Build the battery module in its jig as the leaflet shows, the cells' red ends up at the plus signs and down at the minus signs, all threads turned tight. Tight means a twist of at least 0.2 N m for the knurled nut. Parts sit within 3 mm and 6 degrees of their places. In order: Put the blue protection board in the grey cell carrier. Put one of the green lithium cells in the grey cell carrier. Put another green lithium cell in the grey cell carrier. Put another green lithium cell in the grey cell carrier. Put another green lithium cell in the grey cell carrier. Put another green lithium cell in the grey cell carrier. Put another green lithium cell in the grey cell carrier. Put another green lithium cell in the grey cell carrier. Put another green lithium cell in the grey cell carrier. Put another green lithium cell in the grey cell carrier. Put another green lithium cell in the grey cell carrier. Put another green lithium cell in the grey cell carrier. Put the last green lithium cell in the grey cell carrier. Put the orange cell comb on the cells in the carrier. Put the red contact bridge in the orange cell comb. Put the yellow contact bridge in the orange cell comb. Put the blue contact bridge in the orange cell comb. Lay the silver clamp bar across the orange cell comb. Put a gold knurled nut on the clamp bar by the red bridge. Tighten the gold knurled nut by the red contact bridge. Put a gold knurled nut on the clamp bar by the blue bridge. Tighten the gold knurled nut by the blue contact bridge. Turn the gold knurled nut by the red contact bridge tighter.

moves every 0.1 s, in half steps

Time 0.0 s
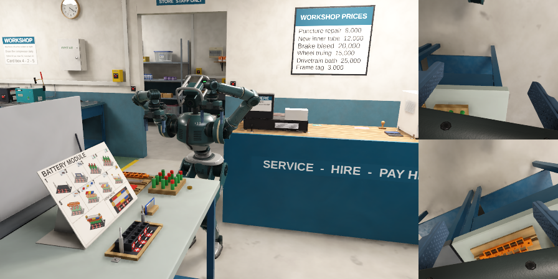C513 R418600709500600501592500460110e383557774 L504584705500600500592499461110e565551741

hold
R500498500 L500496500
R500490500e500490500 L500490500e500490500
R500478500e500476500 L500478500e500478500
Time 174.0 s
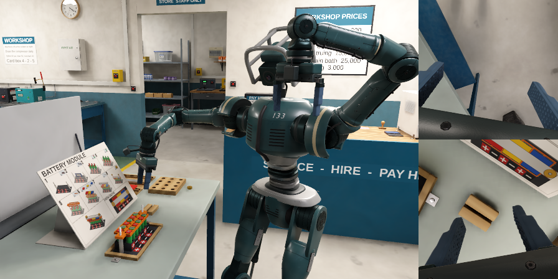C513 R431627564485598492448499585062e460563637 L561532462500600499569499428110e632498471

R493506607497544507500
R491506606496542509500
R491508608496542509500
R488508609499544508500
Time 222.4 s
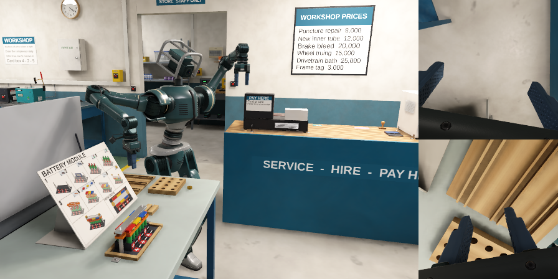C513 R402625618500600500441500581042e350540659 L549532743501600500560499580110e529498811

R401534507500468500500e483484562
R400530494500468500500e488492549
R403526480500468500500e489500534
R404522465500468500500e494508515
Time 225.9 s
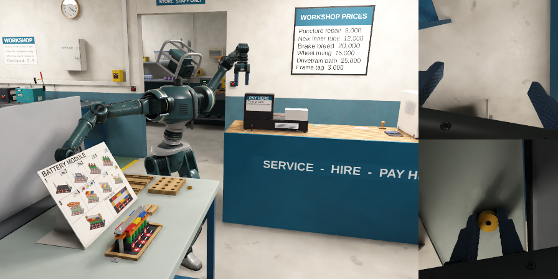C513 R344652574500600500401500514024e361561638 L549532743501600500560499580110e528499811

R511466528502504501500
R520456555500510500500e453464568
R531454576499516497500e447454587
R539458588501524498500e456450586
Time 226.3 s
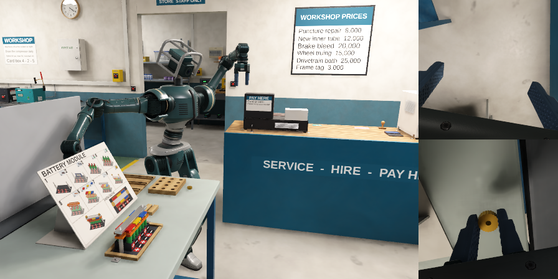C513 R348644584500600500402500522024e352553650 L549532743501600500560499580110e529498812

R546462593500530500500e468446584
R553466591501532498500e478448573
R559468587501532498500e487454561
R567472582503532499500e494452554
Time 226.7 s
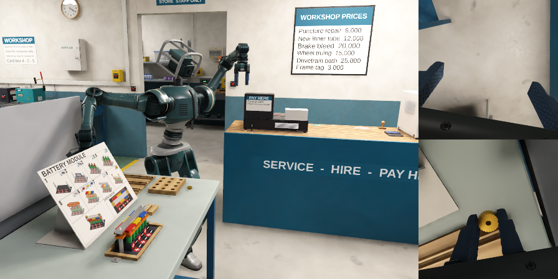C513 R359636604499600499410500543024e347542667 L549532743501600500560499580110e529498811

R575476574503532499500e499460540
R586476561501534496500e504468523
R593474542501534496500e507474503
R601472522503532499500e508486479
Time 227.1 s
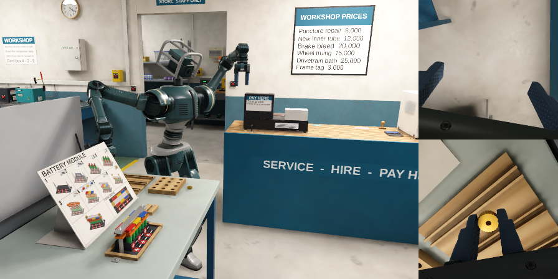C513 R377630616500600499423500564024e348534672 L549532743501600500560499580110e529498811

R605470506503532499500e511498461
R604470493501534498500e514506447
R602472486501534498500e517514438
R602472479500532500500e521522429
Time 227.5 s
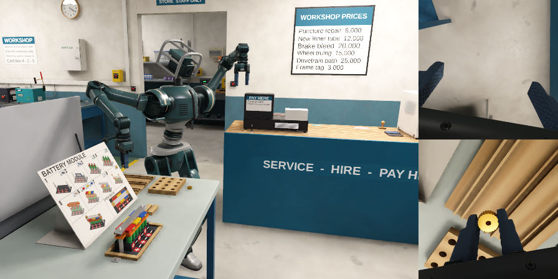C513 R399623615500600500440500580024e351535662 L549532743501600500560499580110e529498812

R600472474500532500500e525530424
R599470472501528498500
R592472473501524498500
R573478479500516500500
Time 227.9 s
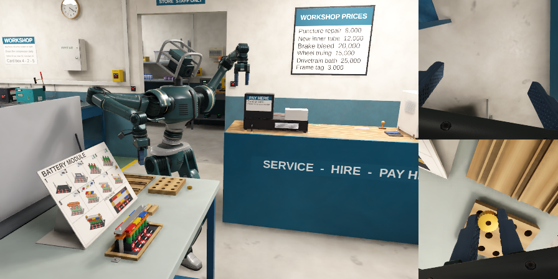C513 R420617609500600500458500591024e358542645 L549532743501600500560499580110e529498812

R551484485
R524492492
R507498498
hold
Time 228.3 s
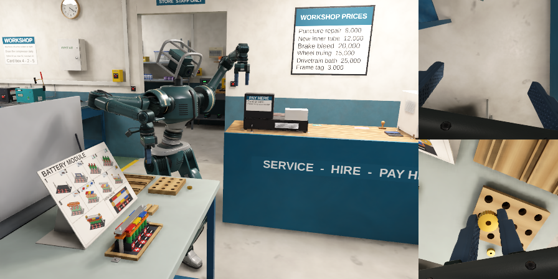C513 R427615607500600500461500592024e361545639 L549532743501600500560499580110e529498812

hold
B501501500
B504503500
B510507499
B518513499
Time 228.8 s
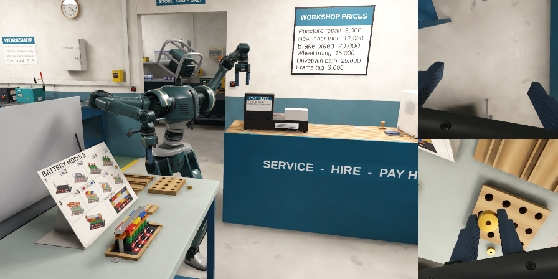C513 R429615608500600500461500592024e363544639 L551532743501600500560499580110e531498811

B525519499
B531523498
B537527498
B542530498
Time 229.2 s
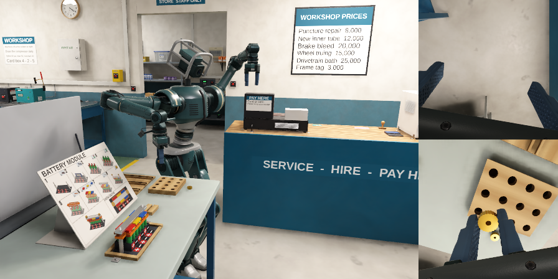C513 R444615607500600500461500592024e379544640 L567532742501600500560499580110e547498811

B545533498
B548535497
B550537497
B550537497
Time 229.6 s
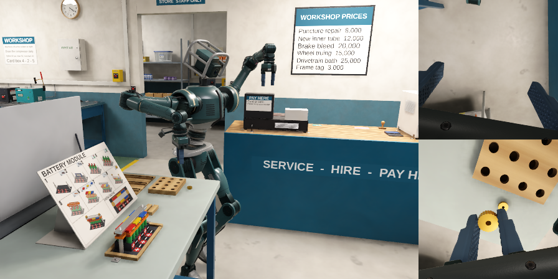C513 R469615607500600500462500592024e403544640 L593532741501600500561499579110e573498810

B549536497
B547534497
B544532497
B540529498
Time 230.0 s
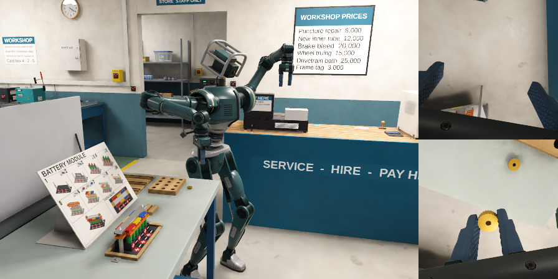C513 R493615606500600500463500593024e428545640 L619532739501600500562499579110e599498808

B535525498
B529521498
B523517499
B516512500
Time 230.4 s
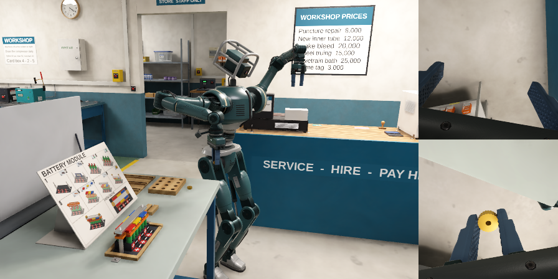C513 R509615606500600500463500593024e444545639 L635532738500600500562499578110e616498807

B508506500
B503502498
B504500494
B509501489
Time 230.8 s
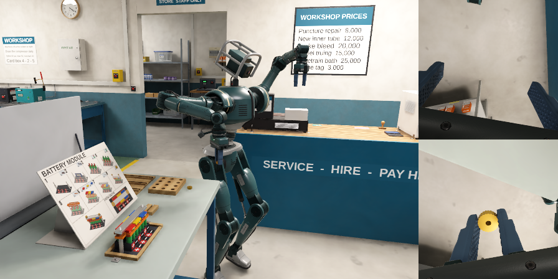C513 R511615606500600500464500593024e446545640 L637532737501600500563499578110e619498806

B515503483
B521504477
B526505471
B531505466
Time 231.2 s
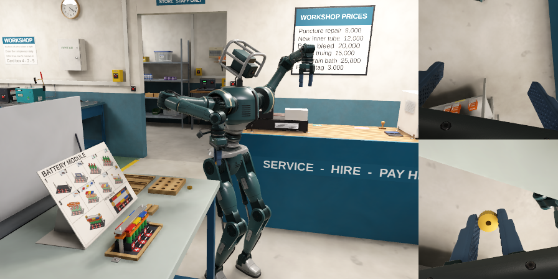C513 R509615603500600500470500595024e447544642 L645532726501600500568499574110e631498796

B535505461
B540506455
B545507450
B549507446
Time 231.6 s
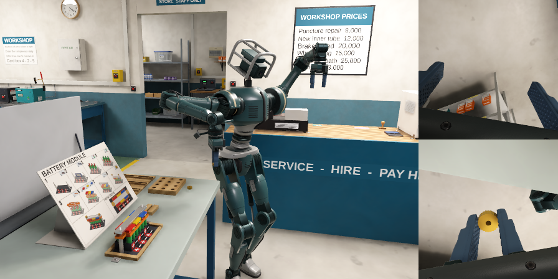C513 R506615599500600500483500599024e450544645 L656532702501600500577499564110e652498774

B552507442
B556507437
B559507433
B562508430
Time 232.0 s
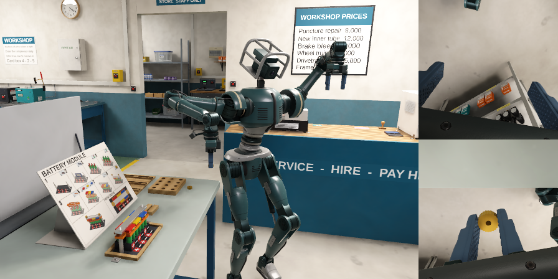C513 R501615593500600500502500600024e454544649 L668532667501600500587499549110e677498737

B564508428
B568508424
B569508423
B571508421
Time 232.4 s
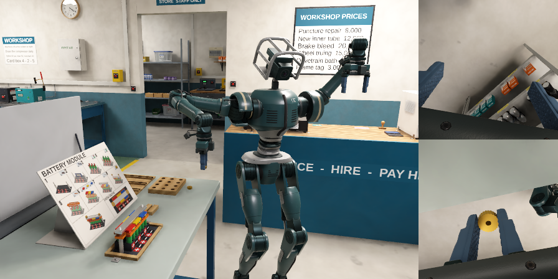C513 R493615587500600500524500597024e459544652 L672532621501600500596499528110e697498689

B572508419
B574509417
B575509416
B575508416
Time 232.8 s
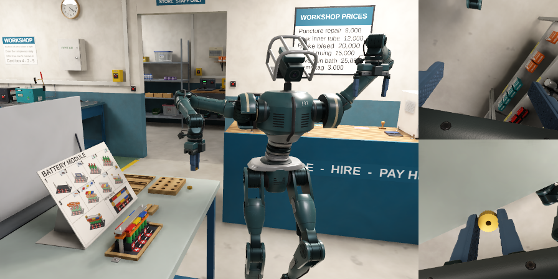C513 R483615583500600500547500588024e467544655 L665532572501600500600499503110e706498631

B574508417
B574508417
B573508419
B572508419
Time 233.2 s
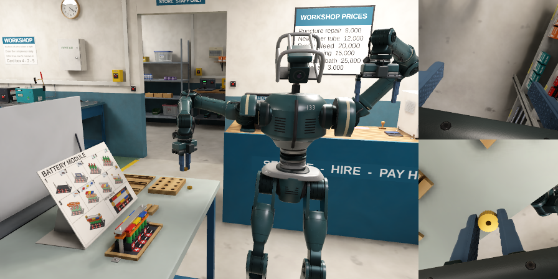C513 R472615582500600500567500574024e474544655 L646532526501600500598499479110e700498574

B570509421
B567508424
B565508427
B563508429
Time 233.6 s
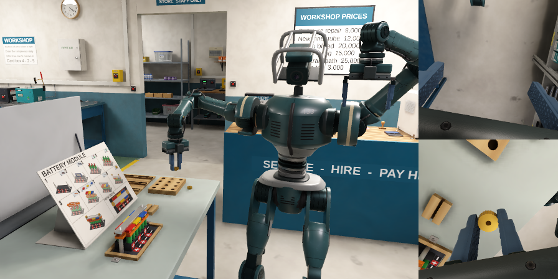C513 R462615583500600500583500556024e481544654 L619532489500600500590499456110e682498522

B560508433
B557507437
B553507440
B549507445
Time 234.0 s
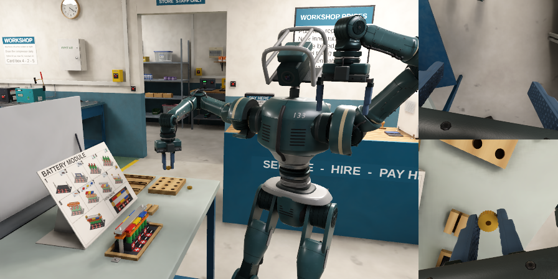C513 R454615586500600500592500539024e486544652 L589532463500600500580499440110e658498484

B545507449
B541506454
B536505459
B532505464
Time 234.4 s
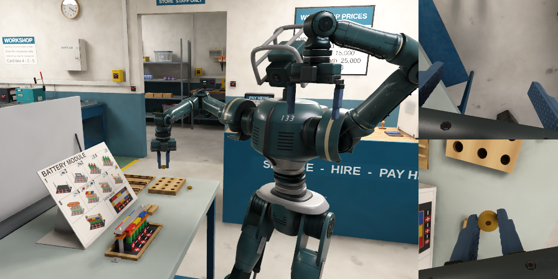C513 R449615589500600500597500526024e490544650 L565532448500600499571499429110e636498459

B527504470
B522504475
B516503481
B511502487
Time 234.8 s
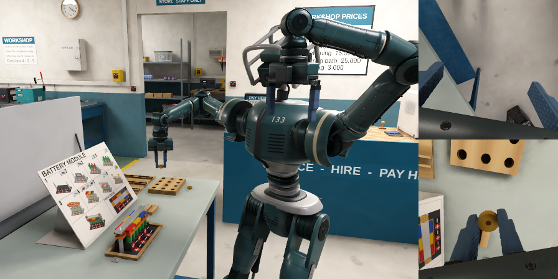C513 R446615591500600500598500518024e492544648 L551532441500600499565499424110e623498447

B506501493
hold
hold
hold
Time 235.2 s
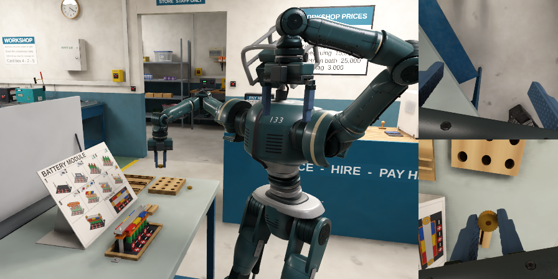C513 R446615591500600500599500517024e492545648 L549532441500600499564499423110e620498445

hold
hold
R497500480500492500500
R494500455500480500500
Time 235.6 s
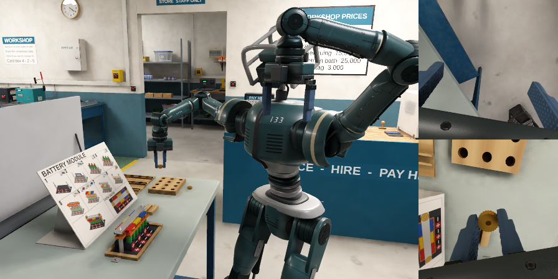C513 R446615588500600500598500521024e491545648 L549532441500600499564499423110e621498445

R491500434500458500500
R488500425500440500500
R489500423499426502500
R489500427499418502500
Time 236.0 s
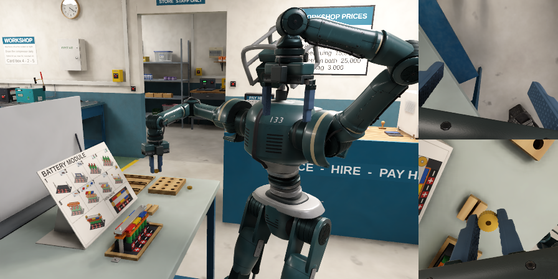C513 R443615573500600500578500563024e478553641 L549532441500600499564499423110e621498445

R489500429499414502500
R489500429499414502500
R490500430501416503500
R490500430501416503500
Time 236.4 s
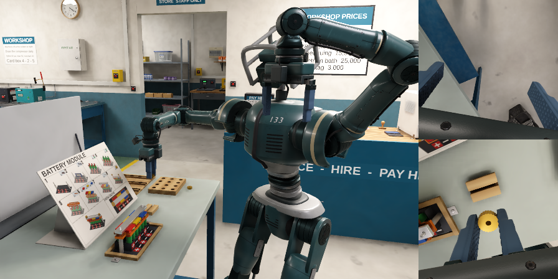C513 R441616557499600500525500597024e467562630 L549532441500600499564499423110e620498445

R490500430500414500500
R490500430500412500500e460522437
R490500432499414502500
R490498432499416502500
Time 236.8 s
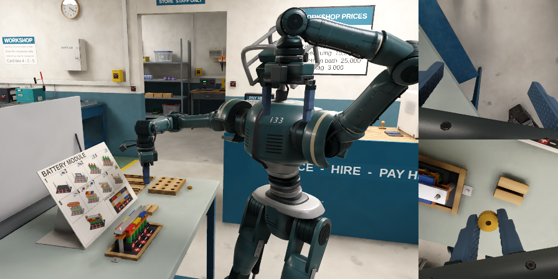C513 R439616542500600500461500592024e458568616 L549532441500600499564499423110e620499445

R490500430500414500500
R490500430500414500500
R490502430500414500500
R490500430499414502500
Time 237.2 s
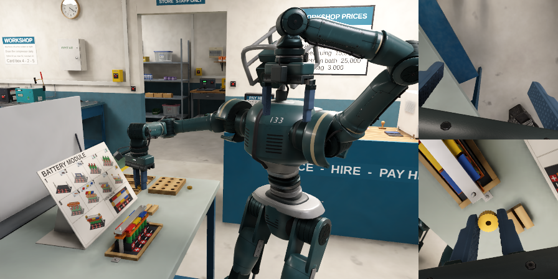C513 R437616527501600500414501551024e453571601 L549532441500600499564499423110e620498445

R490500432499414502500
R490500432499414502500
R490500430499414502500
R490500430499414502500
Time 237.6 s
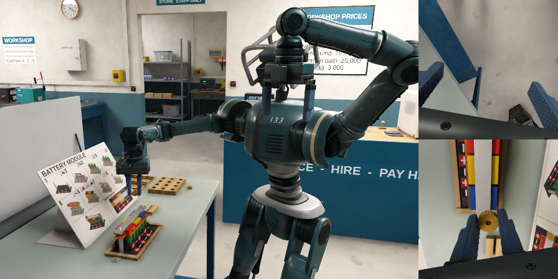C513 R434616512501600500401501488024e450572586 L549532441500600499564499423110e620498445

R490500432501414503500
R490500432501414503500
R490502430500414500500
R489502427500414500500
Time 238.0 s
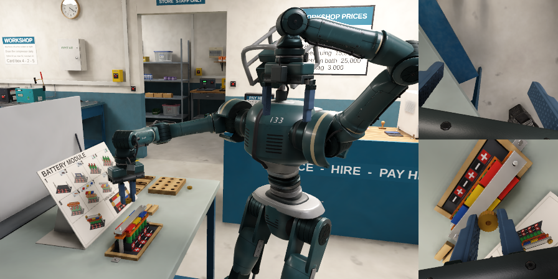C513 R432617497501600501427501431024e450571571 L549532441500600499564499423110e620498445

R488504425499422502500
R491510424499434502500
R492516437499454502500
R493518457499474502500
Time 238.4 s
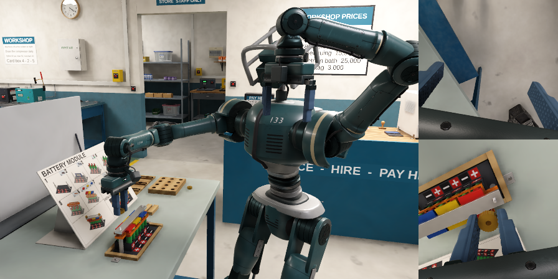C513 R430619482500600501462501408024e453569554 L549532441500600499564499423110e620498445

R495512479
R498504493500498500500
R500500500
hold
R500502500
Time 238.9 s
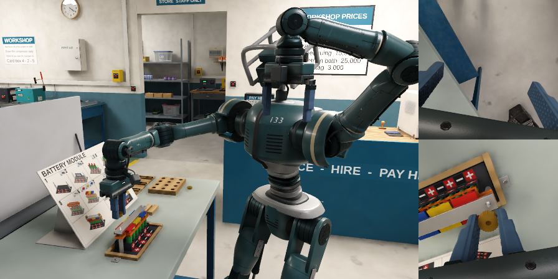C513 R430620481500600501464501407024e454569551 L549532441500600499564499423110e620499445

R501518498
R503536497
R503540499
R502534501
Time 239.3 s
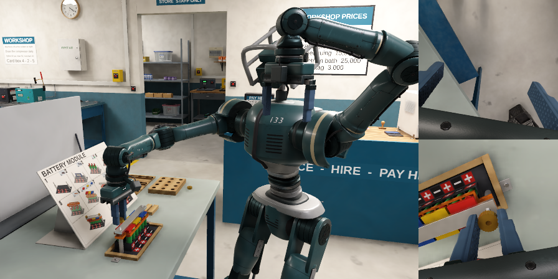C513 R430626480500600501464501407024e455571551 L549532441500600499564499423110e620499445

R500522500
R500516500
hold
hold
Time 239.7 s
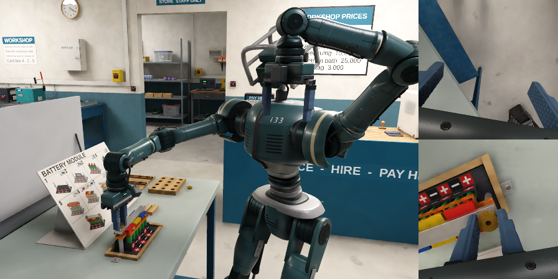C513 R430630480500600501464501407024e455573551 L549532441500600499564499423110e620499445

hold
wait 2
R500498500
R500496500
R500502500
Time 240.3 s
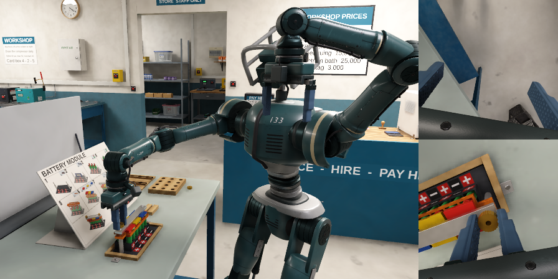C513 R430629480500600501464501407024e455573551 L549532441500600499564499423110e620499445

R500508500500508500500
R500510500500548500500
R500504500499592502500
R500502500499614502500
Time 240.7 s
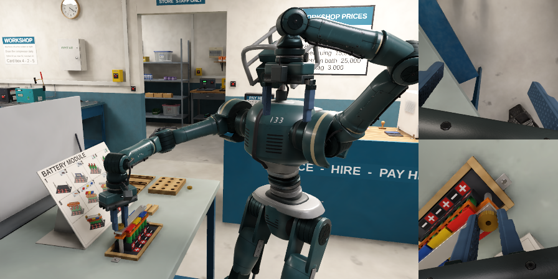C513 R430631480499600501427500432024e455574551 L549532441500600499564499423110e620499445

R500502500498618499500
R500502500498618499500
R500502500497616501500
R500502500499618502500
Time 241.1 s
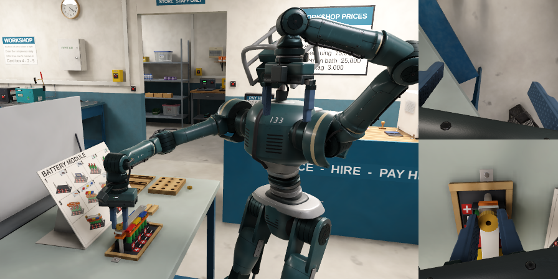C513 R430631480499600501401499512024e456575550 L549532441500600499564499423110e620499445

R500502500500618500500
R500502500498618499500
R502502501497618501500
R502502501498618499500
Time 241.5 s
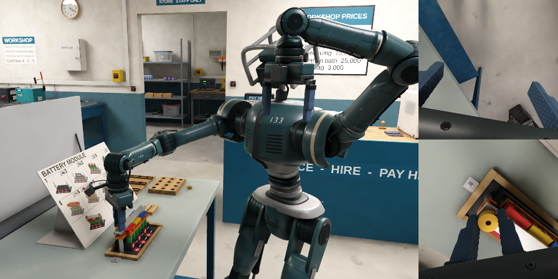C513 R430631480499600501446499584024e456577550 L549532441500600499564499423110e620499445

R502502501498618499500e506516496
R502502501498616499500
R502502501498616499500
R502502501498618499500
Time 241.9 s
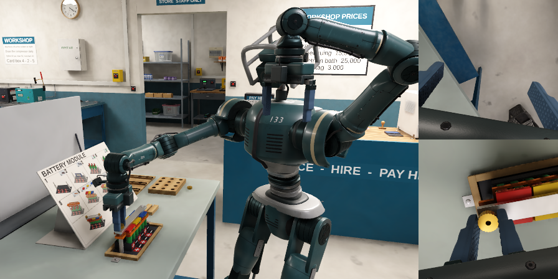C513 R430631481499600501530499596024e457580550 L549532441500600499564499423110e621498445

R501502498498620499500
R501502498498618499500
R501502498498618499500
R501502498497618501500
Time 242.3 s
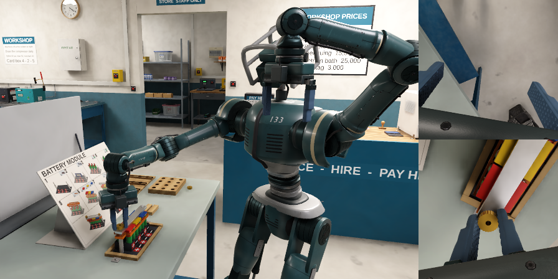C513 R430631481499600502592500539024e459582549 L549532441500600499564499423110e621498445

R501502498497610501500
R501502498497570501500
hold
hold
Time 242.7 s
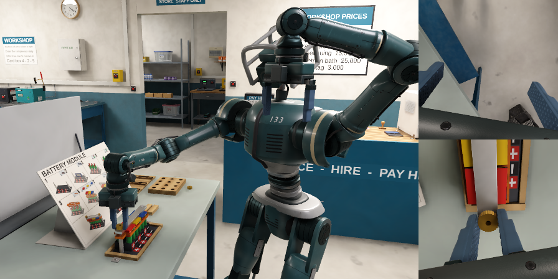C513 R430631481499600501600501498024e459583549 L549532441500600499564499423110e621498445

hold
R500502500500500500510
R500502500500500500509
hold
hold
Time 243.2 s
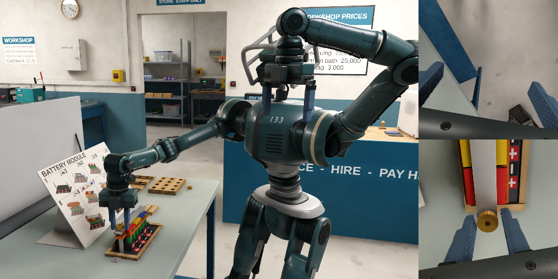C513 R430631481499600502600501497033e459583549 L549532441500600499564499423110e621498445

R498498499500472500500
R498498499500426500500
R500500500500394500500
R500500500500382500500
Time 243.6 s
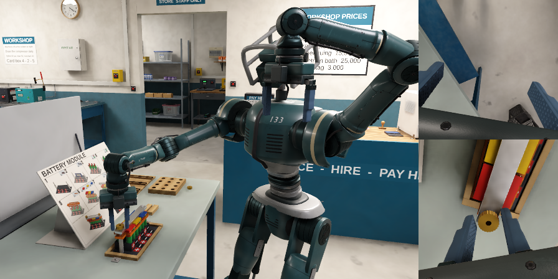C513 R430631481499600501591500543033e458582549 L549532441500600499564499423110e621498445

R501500498500382500500e496494500
R501500498502382501500
R500500500502382501500
R499498502502380501500
